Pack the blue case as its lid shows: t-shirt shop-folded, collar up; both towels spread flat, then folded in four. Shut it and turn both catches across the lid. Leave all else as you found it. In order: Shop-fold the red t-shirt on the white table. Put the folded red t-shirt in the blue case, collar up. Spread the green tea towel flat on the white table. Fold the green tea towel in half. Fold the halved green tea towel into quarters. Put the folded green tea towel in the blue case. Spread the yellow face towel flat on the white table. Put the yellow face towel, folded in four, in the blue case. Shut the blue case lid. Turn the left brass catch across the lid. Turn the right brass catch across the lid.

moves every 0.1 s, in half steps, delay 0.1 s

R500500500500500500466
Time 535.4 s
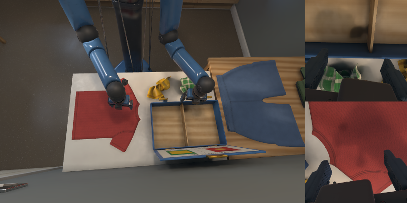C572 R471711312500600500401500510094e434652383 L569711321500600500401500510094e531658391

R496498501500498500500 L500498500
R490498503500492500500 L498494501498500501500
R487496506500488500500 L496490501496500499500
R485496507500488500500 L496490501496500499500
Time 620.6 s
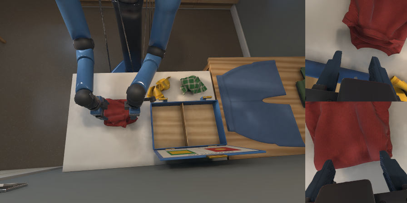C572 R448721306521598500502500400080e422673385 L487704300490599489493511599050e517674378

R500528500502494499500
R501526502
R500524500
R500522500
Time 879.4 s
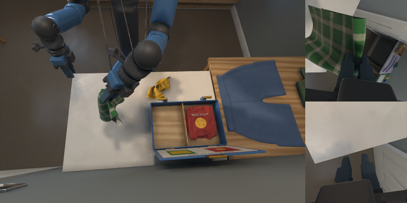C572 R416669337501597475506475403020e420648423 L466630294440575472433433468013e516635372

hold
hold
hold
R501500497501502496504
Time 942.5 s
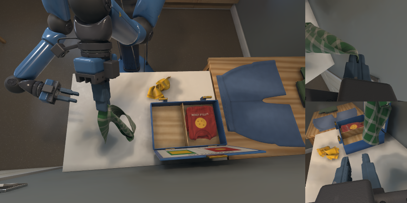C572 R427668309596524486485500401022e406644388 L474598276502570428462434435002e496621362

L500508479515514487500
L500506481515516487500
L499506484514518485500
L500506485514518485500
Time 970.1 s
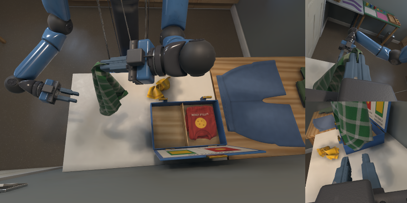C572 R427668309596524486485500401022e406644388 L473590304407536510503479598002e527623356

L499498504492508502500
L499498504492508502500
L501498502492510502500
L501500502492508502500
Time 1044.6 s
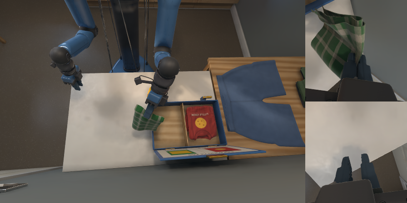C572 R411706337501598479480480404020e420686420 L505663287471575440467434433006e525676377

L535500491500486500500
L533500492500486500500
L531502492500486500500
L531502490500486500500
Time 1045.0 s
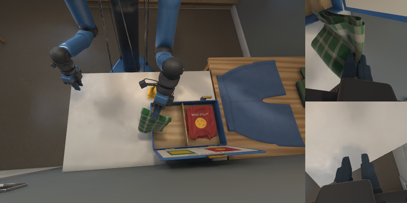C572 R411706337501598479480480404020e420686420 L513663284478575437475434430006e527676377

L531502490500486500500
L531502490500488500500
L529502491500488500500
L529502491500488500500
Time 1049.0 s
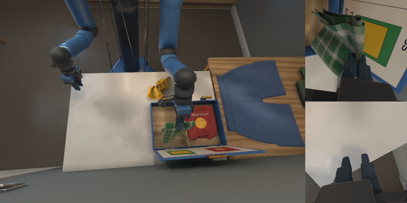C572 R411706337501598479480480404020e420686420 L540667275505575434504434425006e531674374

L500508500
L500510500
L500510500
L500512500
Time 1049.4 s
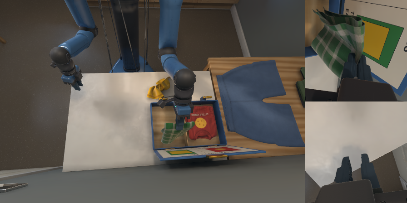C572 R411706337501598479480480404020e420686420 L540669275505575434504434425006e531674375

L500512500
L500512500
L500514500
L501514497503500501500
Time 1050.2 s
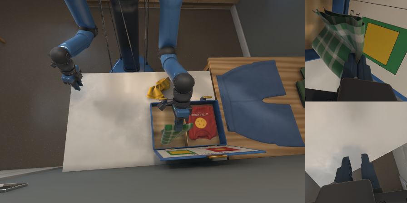C572 R411706337501598479480480404020e420686420 L540675274504576435504435424006e531676377

L499516496
L501516496
L501516496
L500514494
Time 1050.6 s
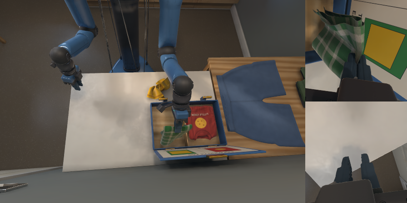C572 R411706337501598479480480404020e420686420 L540679273504576435504435424006e531676378

L500514492502500499500
L500512487
L501512483
L502512479
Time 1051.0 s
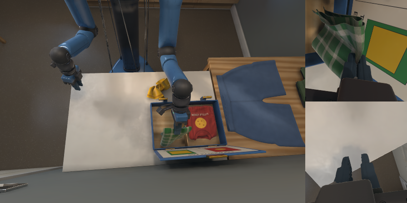C572 R411706337501598479480480404020e420686420 L540682271504577436504436423006e531676378

L503512476
L501510477502500499500
L500512481
L500516487503500501500
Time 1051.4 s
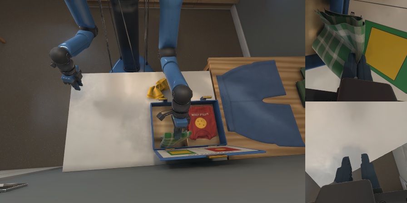C572 R411706337501598479480480404020e420686420 L541685266504577437504437423006e531674375

L500520494503500501500
L502524499504500501500
L501526502504500501500
L499522504504500501500
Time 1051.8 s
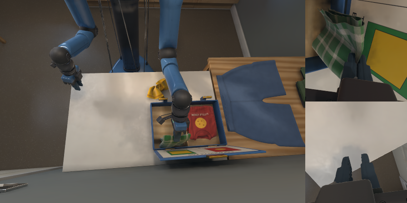C572 R411706337501598479480480404020e420686420 L541689264504579439504439421006e531673374

L500516506504500501500
L500512515506500500500
L498512521506500500500
L498510528506500500500
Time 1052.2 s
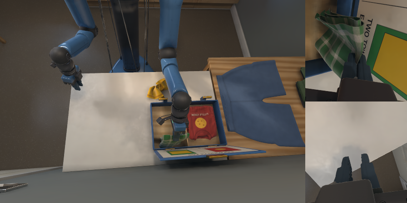C572 R411706337501598479480480404020e420686420 L541693266504581442504442419006e531674374

L497508532506498500500
L499508536506498500500
L499508536504500501500
L498510534506500500500
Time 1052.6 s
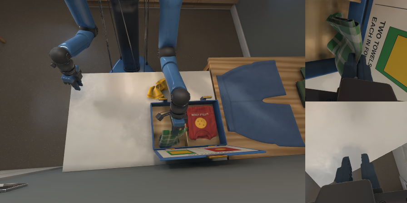C572 R411706337501598479480480404020e420686420 L540695273504584445505445416006e531676378

L497510530506500500500
L498512528506500500500
L498514528507500502500
L498516526509500501500
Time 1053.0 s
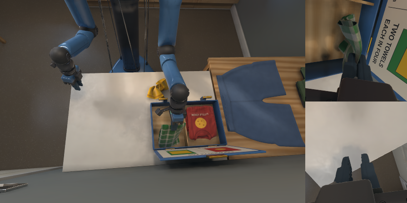C572 R411706337501598479480480404020e420686420 L540698279504586449505449414006e531678383

L500516525508500500500
L499516523508500500500
L499518523509500501500
L499518523507500502500
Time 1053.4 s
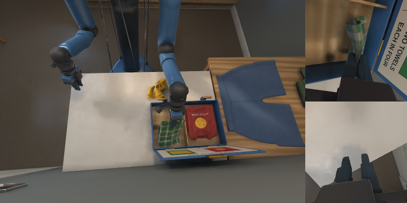C572 R411706337501598479480480404020e420686420 L539702285503589454505454411006e530679385

L499518523506500500500
L499518523508500500500
L498520521508500500500
L498520520506500500500
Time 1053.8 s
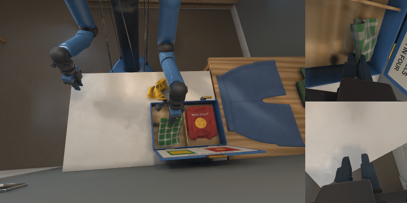C572 R411706337501598479480480404020e420686420 L539706290503591460505459409006e530680388

L498518520506500500500
L500518519509500501500
L500518519509500501500
L499518517509500501500
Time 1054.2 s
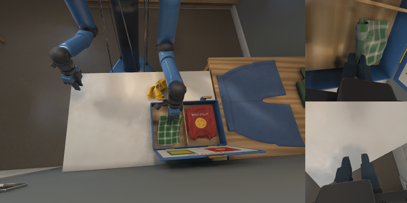C572 R411706337501598479480480404020e420686420 L539710294503594465505465407006e530681390

L499520517511500501500
L499520517511500501500
L499518517510500499500
L498518515508500500500
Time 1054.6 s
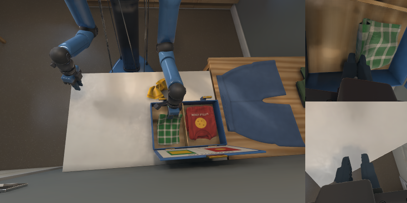C572 R411706337501598479480480404020e420686420 L539714298502596472506472404006e530681391

L498518515509500501500
L500516515509500501500
L500516513508500500500
L499516511508500500500
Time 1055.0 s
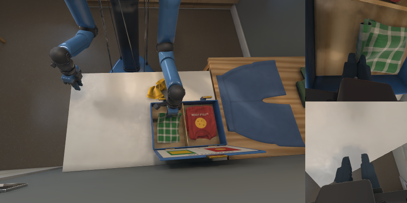C572 R411706337501598479480480404020e420686420 L539718301502598478506478403006e530681391

L499516511509500501500
L499514511509500501500
L499514511508500500500
L500514508506500500500
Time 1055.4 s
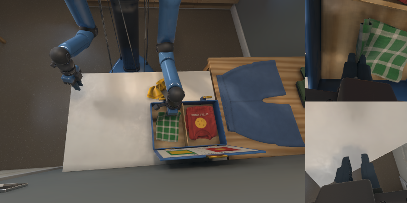C572 R411706337501598479480480404020e420686420 L538722304501599485506485401006e530681390

L500514508506500500500
L500512508506500500500
L498510507506500500500
L500510506506500500500
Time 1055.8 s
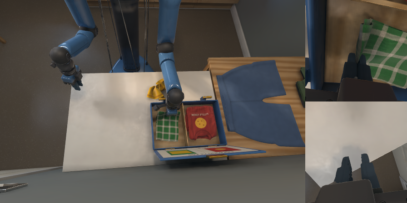C572 R411706337501598479480480404020e420686420 L538725306501599490506490401006e530681390

L500512506506500500500
L500510506504500501500
L499508504504500501500
hold
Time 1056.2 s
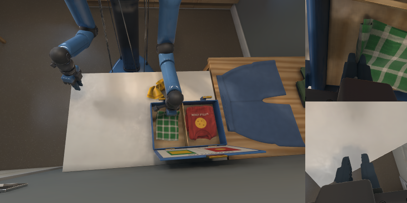C572 R411706337501598479480480404020e420686420 L538728307501600494506494400006e530681389

hold
hold
L501502502502500499500
L499506504
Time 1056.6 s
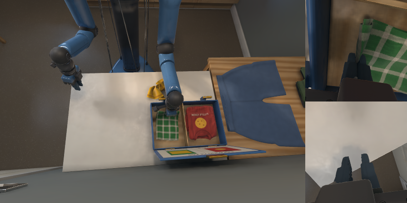C572 R411706337501598479480480404020e420686420 L538728307501600495506495400006e530681389

L499504503503500501500
hold
hold
L501500502
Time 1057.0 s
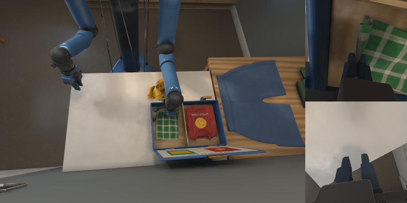C572 R411706337501598479480480404020e420686420 L538729308500600497506497400006e530680388

hold
hold
L500500500500500500512
hold
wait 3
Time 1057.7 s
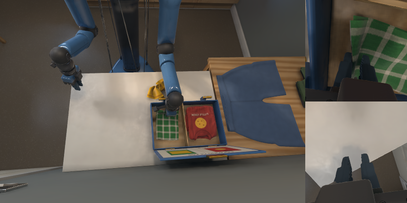C572 R411706337501598479480480404020e420686420 L538729308500600497506497400018e530680388

hold
hold
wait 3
L499498511502500499500
L498496521504500499500
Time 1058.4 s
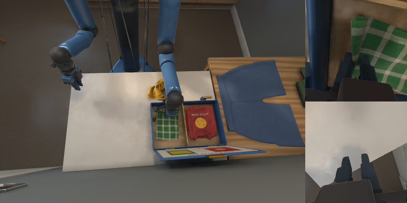C572 R411706337501598479480480404020e420686420 L538729308500600497506497400018e530680388

L498490521
L498484515
L500478508
L501472504498500501500
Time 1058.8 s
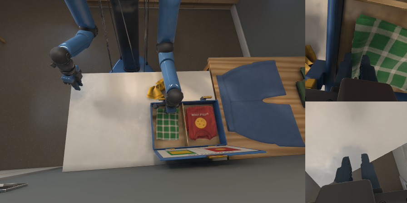C572 R411706337501598479480480404020e420686420 L538727312501600498506498400018e530681391

L501470502
L499474503498500501500
L500484500
hold
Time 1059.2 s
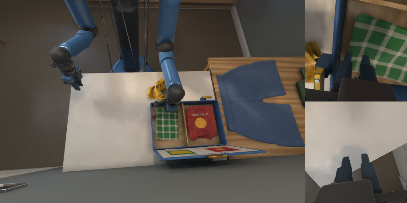C572 R411706337501598479480480404020e420686420 L538721312501600496506496400018e530681391

hold
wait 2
R500498500
R500492500e500492500 L500492500e500492500
R500480500e500480500 L500480500e500480500
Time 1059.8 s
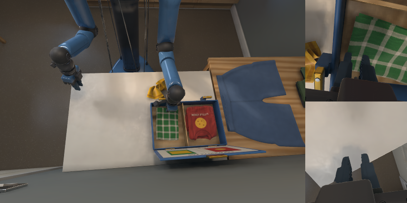C572 R411706337501598479480480404020e420686420 L538721312500600497506497400018e530681391

R500468500e500466500 L500466500e500468500
R501458502e499460498 L498456501e500460500
R501448502e500458494 L498448501e499458498
R500452500e499460496 L500452500e500460500
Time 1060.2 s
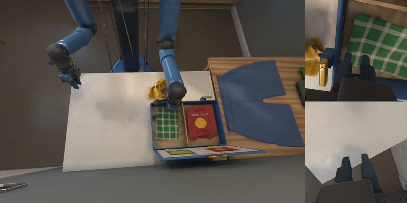C572 R411699337501598479480480404020e420679419 L538714312500600497506497400018e530675391

R500458500e499460498 L500458500e500460500
R500460500e500460500 L500462500e501460502
R500460500e500460500 L500462500e501460502
R500460500e500460500 L501460502e501460502
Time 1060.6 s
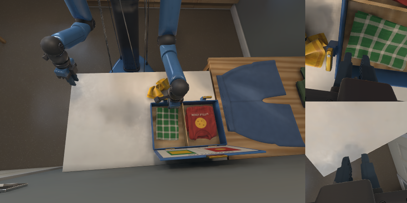C572 R411689337501598479480480404020e420671419 L538704312500600497506497400018e530666391

R500458500e500460500 L501458502e500460500
R500460500e500460500 L500460500e500460500
R500460500e500460500 L500458500e500460500
R500462500e500460500 L500460500e500460500
